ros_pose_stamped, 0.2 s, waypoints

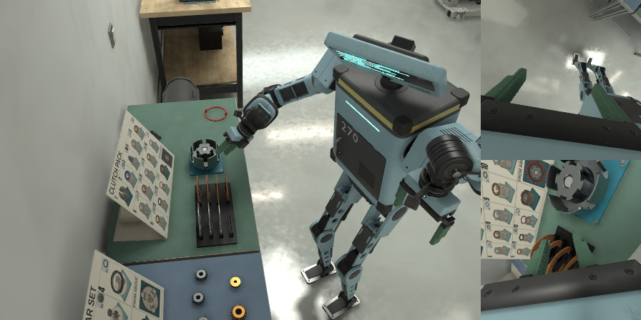R 479 -289 146, 62 -21 -76, -78 -25 -57, 40. L 275 408 446, 0 0 -100, 0 -100 0, 110. Base. Camera 879 732 1217, -29 -63 -71, -90 43 -1
right_pose: {position: {x: 0.4786, y: -0.2889, z: 0.1464}, orientation: {x: -0.719, y: 0.601, z: -0.326, w: 0.124}}
right_gripper: {position: 0.0399}
left_pose: {position: {x: 0.2752, y: 0.4079, z: 0.4460}, orientation: {x: 1.000, y: 0.001, z: 0.000, w: 0.000}}
left_gripper: {position: 0.1100}
base: {forward: 0.0000, left: 0.0000, turn_left: 0.000}

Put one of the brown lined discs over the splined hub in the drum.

right_pose: {position: {x: 0.4652, y: -0.2645, z: 0.1511}, orientation: {x: -0.697, y: 0.582, z: -0.392, w: 0.149}}
left_pose: {position: {x: 0.2753, y: 0.4078, z: 0.4460}, orientation: {x: 1.000, y: 0.001, z: 0.000, w: 0.000}}
base: {forward: 0.0001, left: -0.0003, turn_left: 0.000}
